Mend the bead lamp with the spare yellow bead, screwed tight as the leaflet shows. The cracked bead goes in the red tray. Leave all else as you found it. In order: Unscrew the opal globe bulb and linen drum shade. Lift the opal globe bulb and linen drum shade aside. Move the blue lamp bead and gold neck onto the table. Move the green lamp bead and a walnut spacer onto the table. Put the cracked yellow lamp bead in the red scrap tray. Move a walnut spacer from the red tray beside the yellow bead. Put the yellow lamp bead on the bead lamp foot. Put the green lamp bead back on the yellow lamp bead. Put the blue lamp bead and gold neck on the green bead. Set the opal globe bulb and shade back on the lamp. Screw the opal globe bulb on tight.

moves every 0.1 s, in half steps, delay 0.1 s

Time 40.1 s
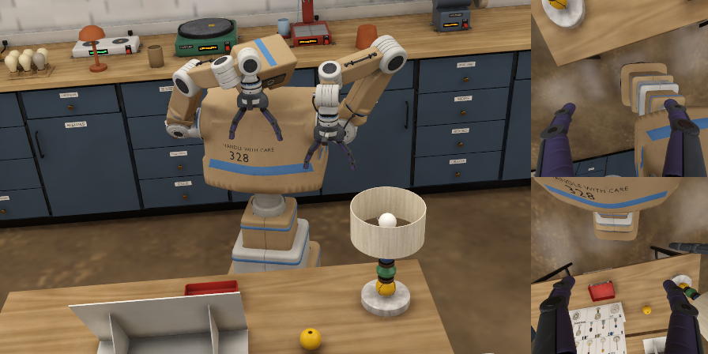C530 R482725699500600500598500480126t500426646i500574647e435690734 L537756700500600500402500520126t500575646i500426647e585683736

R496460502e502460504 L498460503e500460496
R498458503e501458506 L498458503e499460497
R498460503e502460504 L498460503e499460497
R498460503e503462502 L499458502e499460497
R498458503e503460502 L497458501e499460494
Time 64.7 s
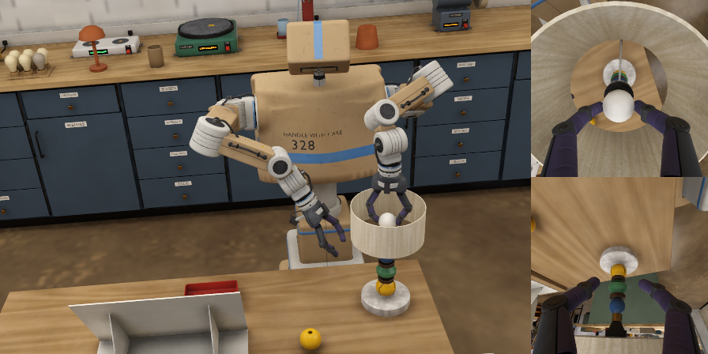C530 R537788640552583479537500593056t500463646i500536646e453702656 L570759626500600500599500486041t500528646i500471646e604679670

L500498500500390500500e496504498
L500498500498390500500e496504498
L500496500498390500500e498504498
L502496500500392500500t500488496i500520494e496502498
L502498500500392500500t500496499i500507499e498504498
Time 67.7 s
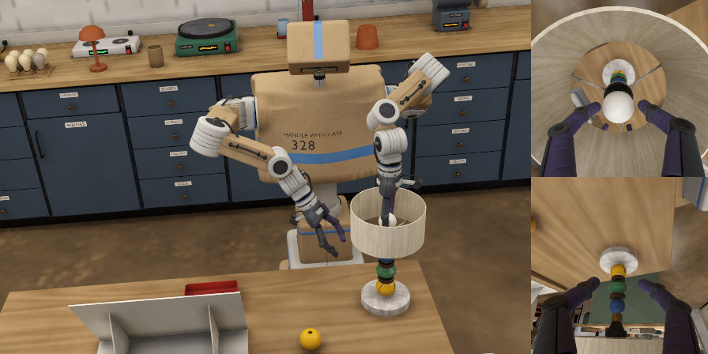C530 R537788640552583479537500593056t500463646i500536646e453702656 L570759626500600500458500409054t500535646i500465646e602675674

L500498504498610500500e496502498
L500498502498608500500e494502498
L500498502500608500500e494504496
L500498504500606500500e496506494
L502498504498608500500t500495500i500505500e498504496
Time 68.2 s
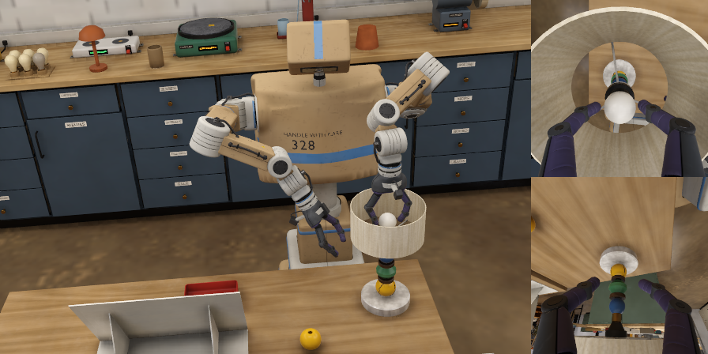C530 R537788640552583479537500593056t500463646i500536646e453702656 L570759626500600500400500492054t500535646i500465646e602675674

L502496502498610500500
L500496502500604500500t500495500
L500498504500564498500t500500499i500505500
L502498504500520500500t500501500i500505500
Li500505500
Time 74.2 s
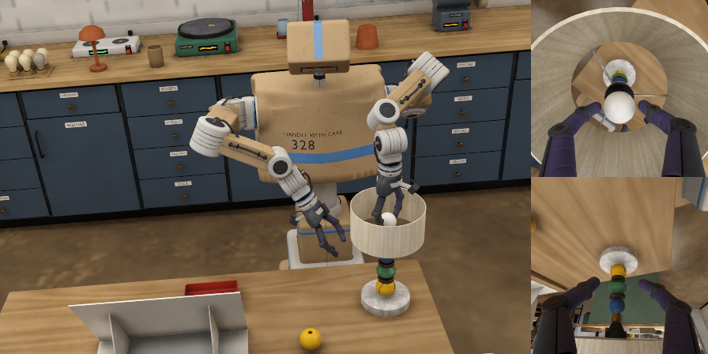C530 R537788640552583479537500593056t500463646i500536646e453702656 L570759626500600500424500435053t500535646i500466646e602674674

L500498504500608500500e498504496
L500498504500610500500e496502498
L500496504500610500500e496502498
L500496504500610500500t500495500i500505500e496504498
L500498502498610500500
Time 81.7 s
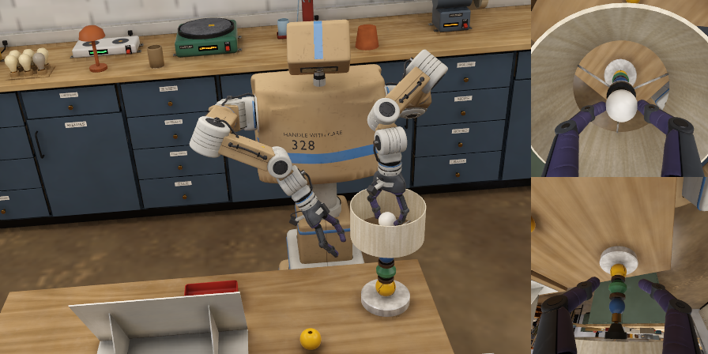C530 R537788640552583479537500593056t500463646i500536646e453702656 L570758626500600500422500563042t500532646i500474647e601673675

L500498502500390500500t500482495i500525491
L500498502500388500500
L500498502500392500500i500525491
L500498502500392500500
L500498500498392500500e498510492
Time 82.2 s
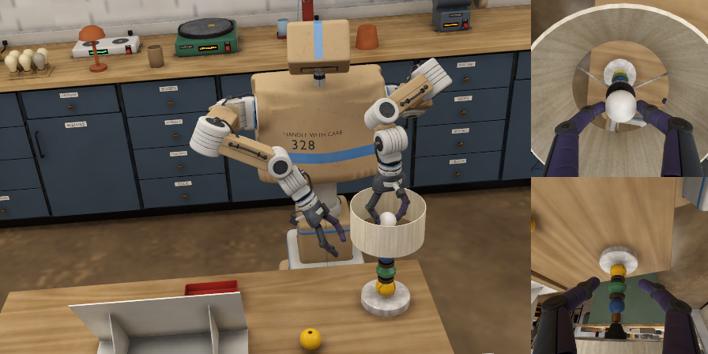C530 R537788640552583479537500593056t500463646i500536646e453702656 L570758626500600500407500464041t500531646i500474647e603678671

L500498500498392500500e496502498
L500498500500390500500e494502498
L500498500500392500500e494502498
L502498500500392500500e496502498
L502498500498390500500e496502498
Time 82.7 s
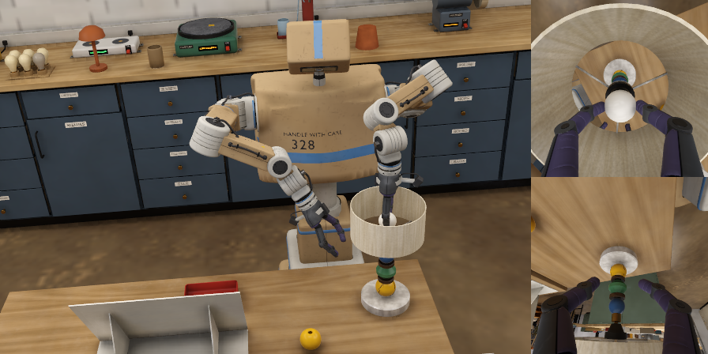C530 R537788640552583479537500593056t500463646i500536646e453702656 L570758626500600501484501401041t500530646i500473647e603679670

L502498500498392500500e496502498
L502498500500392500500e496502500
L504498500500388500500e496502498
L504498500498388500500e498502498
L504498500498390500500e496502498
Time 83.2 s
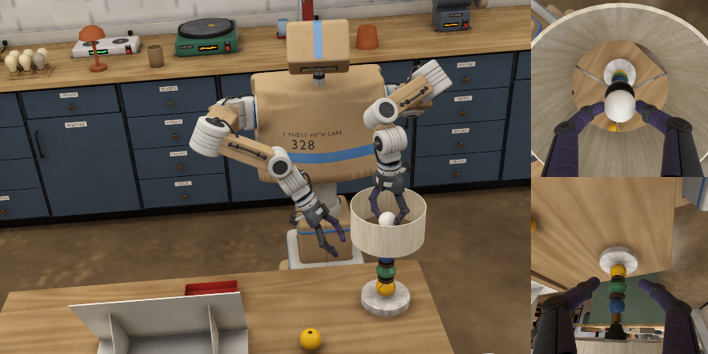C530 R537788640552583479537500593056t500463646i500536646e453702656 L570758626500600500583500445041t500530646i500473647e604679670

L504498500500390500500e494502498
L504498500500390500500e494502498
L504498500500390500500e496504498
L504498502500390500500e496504498
L504498502500390500500e496502498
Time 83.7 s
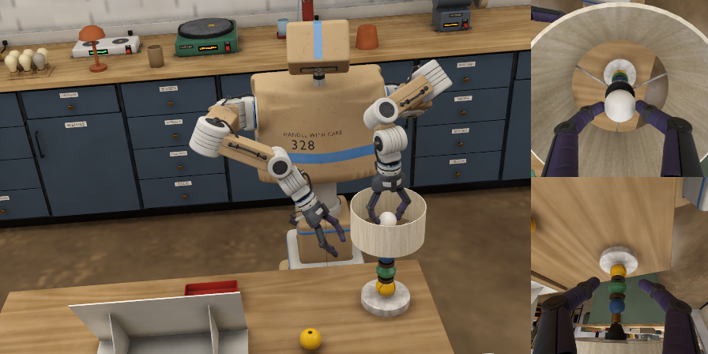C530 R537788640552583479537500593056t500463646i500536646e453702656 L570758626499600500590500544041t500530646i500473647e603679671

L504498502500390498500e494502498
L506498502500390498500t500492498i500514496e496504496
L506498502500390500500t500499500i500500501e498504498
L504498502500414500500t500502500i500498500
L504498504500460500500t500504500i500496500
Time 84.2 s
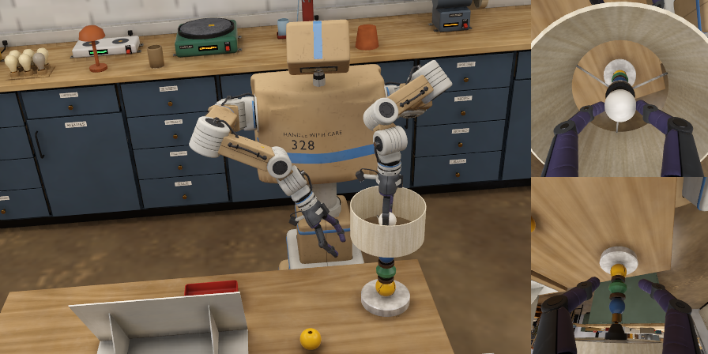C530 R537789640552583479537500593056t500463646i500536646e453702656 L570758626500600500520500598043t500531646i500472647e603679670

Lt500505500i500493500
Lt500505500i500493499
Lt500501500i500496500
hold
L500498502498508500500t500499500
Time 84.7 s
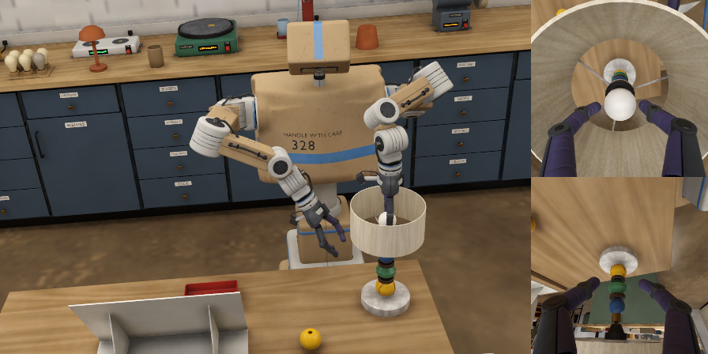C530 R537788640552583479537500593056t500463646i500536646e453702656 L570758626500600500510500600055t500536646i500465647e604680670

L500498502498544500500
L500498504500584500500e487484511
L500498504500600498500
L500496504500604498500
L500496504500606500500
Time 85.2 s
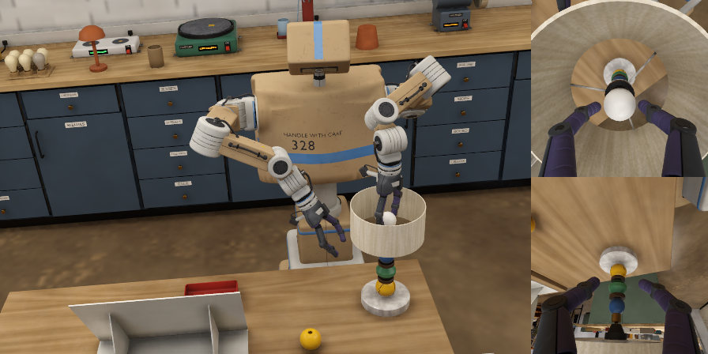C530 R537788640552583479537500593056t500463646i500536646e453702656 L570758626500600500566500575054t500536646i500465647e602677672

L500498502500606500500
L502498502500606500500e498500498
L502498504500606500500
L500498502500604500500e500508494
L500498502500606500500
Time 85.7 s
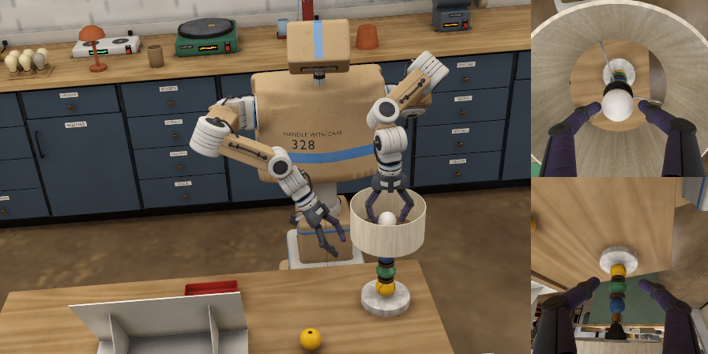C530 R537788640552583479537500593056t500463646i500536646e453702656 L570758626500600500597500474054t500536646i500465647e602674674

L500498504500604500500e498506498
L500496504498606500500e498506496
L500498504500604500500e496504496
L500498504500602500500e494502498
L500498502498604500500e494502498
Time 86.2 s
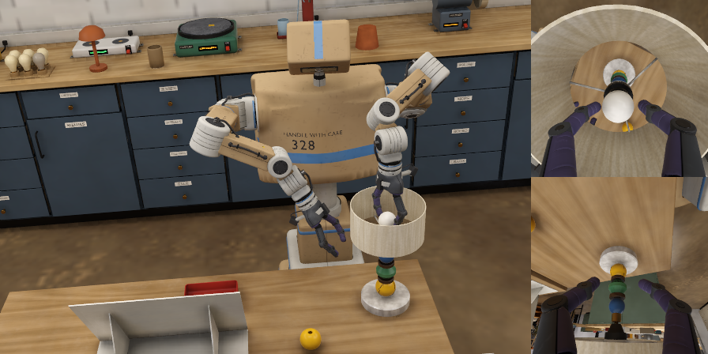C530 R537788640552583479537500593056t500463646i500536646e453702656 L570758626500600500539500408054t500536646i500465647e602674674

L500498502498604498500e496504496
L500498504500606498500e494504496
L500498504500604500500e494502498
L500496502500606500500e496502500
L502496502500606500500t500495500i500505500e498504498
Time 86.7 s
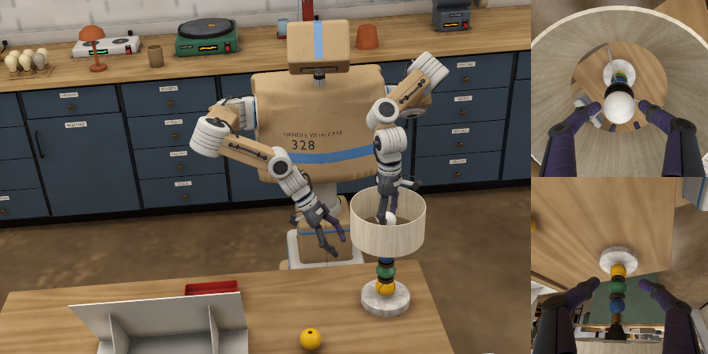C530 R537788640552583479537500593056t500463646i500536646e453702656 L570758626500600500445500417054t500536646i500465647e601674674

L500498504500606500500e498504496
L500498504500598500500t500495500i500505500
L500498502498560500500t500495500i500506500
L502498504498522500500t500501500i500506500
Lt500501500i500502500
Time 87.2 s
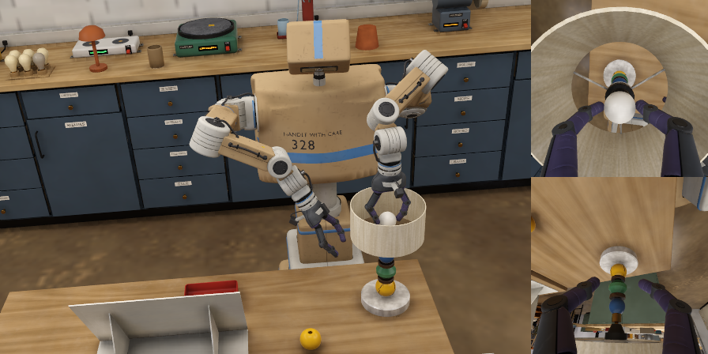C530 R537788640552583479537500593056t500463646i500536646e453702656 L570758626500600500402500479044t500531646i500470647e601673675

Lt500493499i500509498
L500498502500492500500t500485497i500517495
L500498502500456500500t500480495i500524492
L500498504500418500500
L500498502500400500500t500481494i500525491
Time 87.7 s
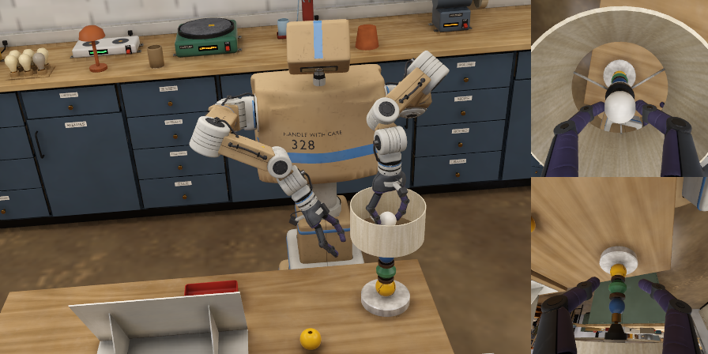C530 R537788640552583479537500593056t500463646i500536646e453702656 L570758626500600500409500458041t500530646i500472647e602674674

L500498502500398500500
L500498502500398500500
L500496502500398502500i500526491
L500496502500398502500e500512494
L500498502500398500500e494504498
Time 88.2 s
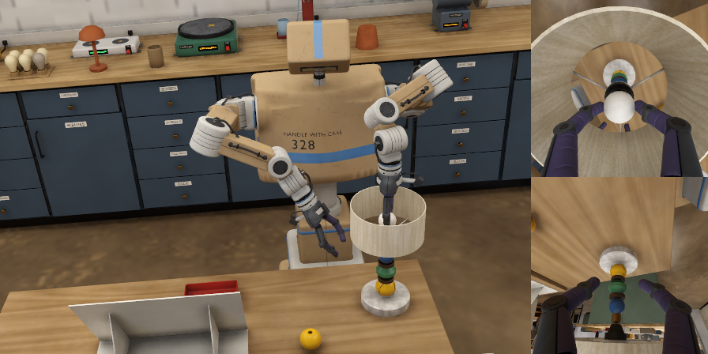C530 R537788640552583479537500593056t500463646i500536646e453702656 L570758626500600500483500402041t500529646i500472647e604679671

L500496502500398500500e492502498
L500496500500398500500e494502498
L500498500498398500500e494502498
L500498500498400500500e494500498
L500496500500398500500
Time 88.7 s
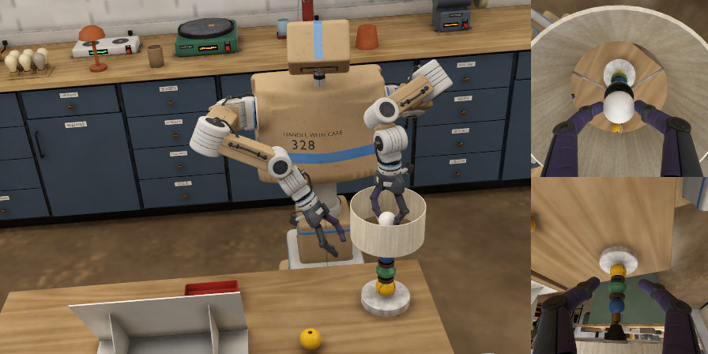C530 R537788640552583479537500593056t500463646i500536646e453702656 L570758626500600500578500437041t500528646i500471647e603679671

L500498500500398500500e494504496
L502498500498400500500e496496502
L502498500498400500500e494498500
L502498500500398500500
L502498500500398500500e494504496
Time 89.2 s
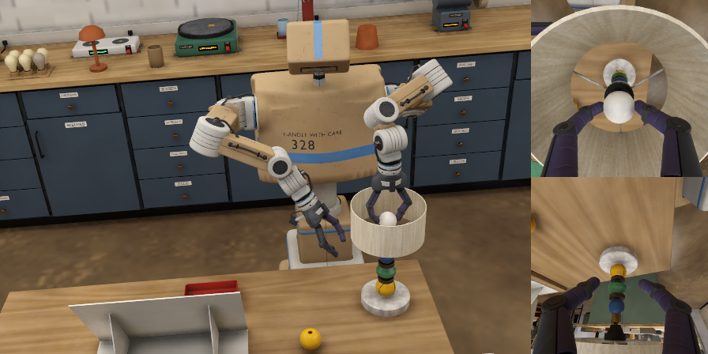C530 R537788640552583479537500593056t500463646i500536646e453702656 L570758626500600500598500519041t500528646i500471647e603679671

L502498500500398500500e494498502
L502498502500400500500e494500500
L504498502500398500500e496502498
L504498502500404500500
L500494502498426500500e496504496
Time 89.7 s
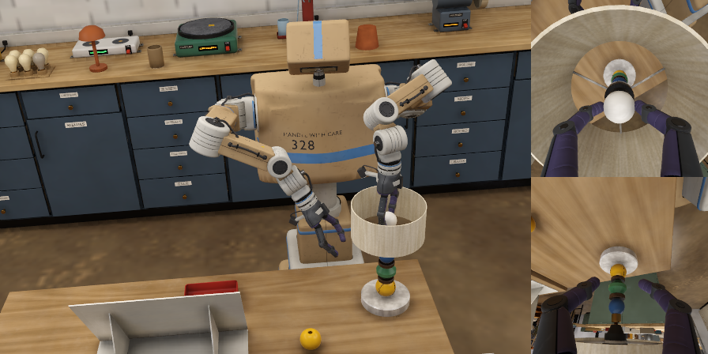C530 R537788640552583479537500593056t500463646i500536646e453702656 L570758626500600500531500595041t500528646i500471647e603679670

L498492502498454498500
L498494504500478500500
Le494496502
hold
hold
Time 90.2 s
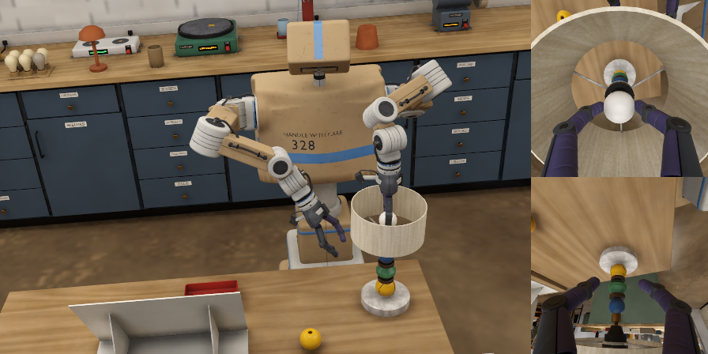C530 R537788640552583479537500593056t500463646i500536646e453702656 L570757626500600500510500599041t500528646i500471647e603679671

L500490504
R502498502 L500486504
R514496497 L500480504
R530492490 L502474506
R549488481 L515470521
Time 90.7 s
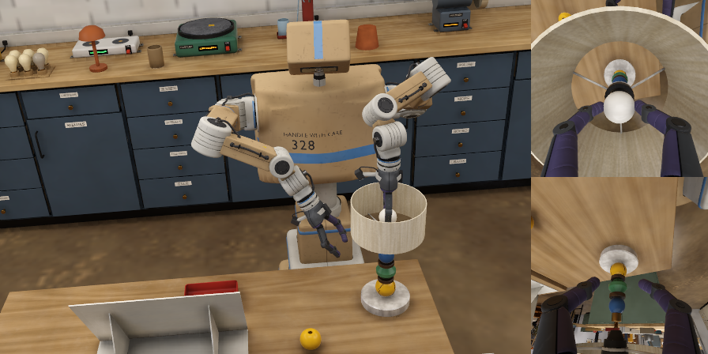C530 R539788639552583479537500593056t500463646i500536646e454702655 L570754626500600500511500599041t500528646i500471647e602677672

R567486474 L530470542500504500500e541472524
R573484474 L548476566500510500500e568466534
R569484476 L558484581500514500500e584474539
R555488479 L563490587502518500500e590484543
R537490486 L565494587502520500500e587492545
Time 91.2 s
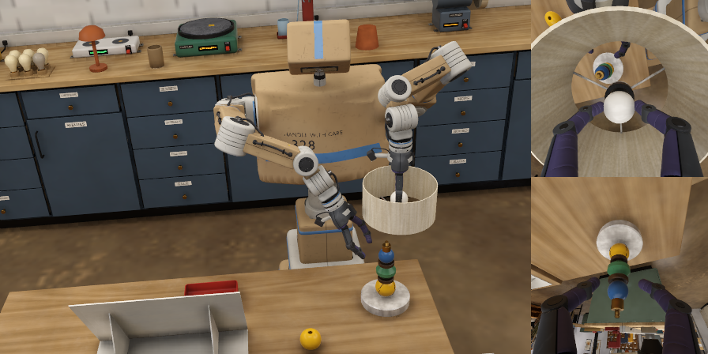C530 R557785632552583479537500593056t500463646i500536646e470703655 L581749641500600499519501598041t500528646i500471647e617670680

R518492493 L563496587502520500500
L561496587502520498500
L559496585504518498500
R496498502 L556498581504516500500
L544498564502510500500
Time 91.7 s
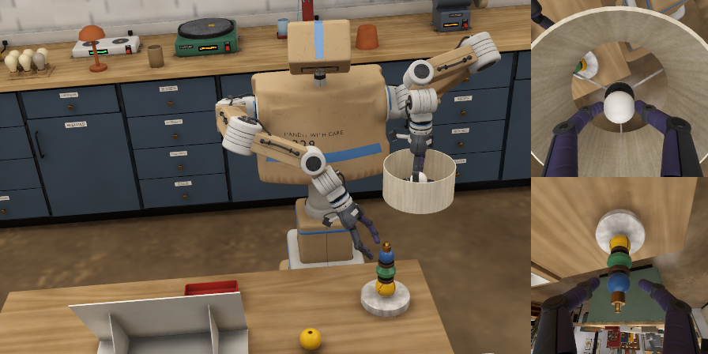C530 R561784630552583479537500593056t500463646i500536646e475703656 L599749664500600499536501593041t500528646i500471647e641670694

L526496543
L511496521e509500514
Le498496502
hold
hold
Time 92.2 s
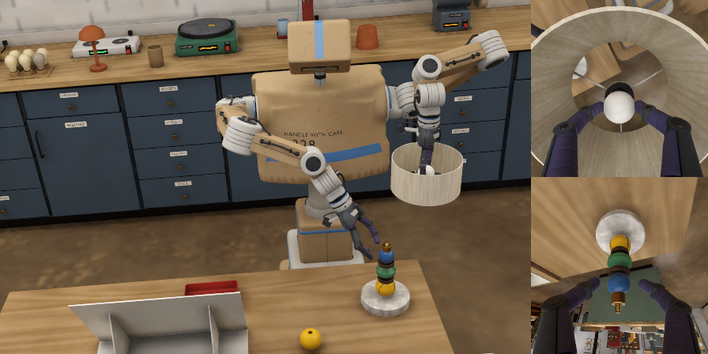C530 R561785630552583479537500593056t500463646i500536646e474703656 L604749671500600500539500592041t500528646i500471647e650672702

hold
hold
L496494502
R496496502 L494494502
hold
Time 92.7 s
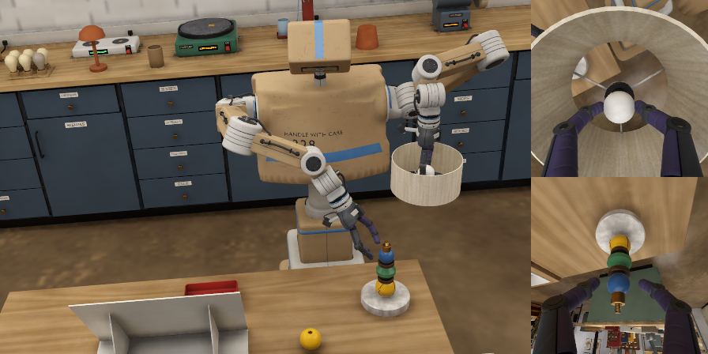C530 R561785630552583479537500593056t500463646i500536646e474703656 L604749671500600500539500592041t500528646i500471647e650672702

hold
hold
R508504498
R520510493t500505500i500495500
R526512491
R524510493i500495500
